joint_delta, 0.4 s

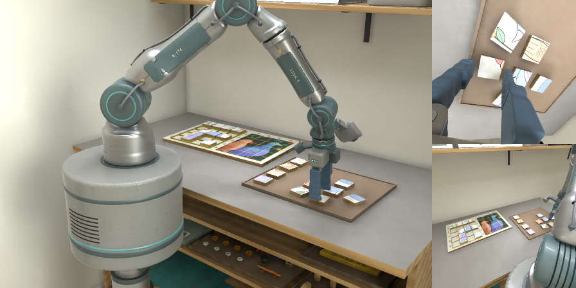R joints 60 44 102 21 29 13, 358 -483 50, 21 -1 -98, 98 -2 21, 56. Torso joints 211. Base. Camera -933 -969 652, 78 53 -33, 56 -83 0

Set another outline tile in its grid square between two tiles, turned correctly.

R499498504501498500500 B500500500
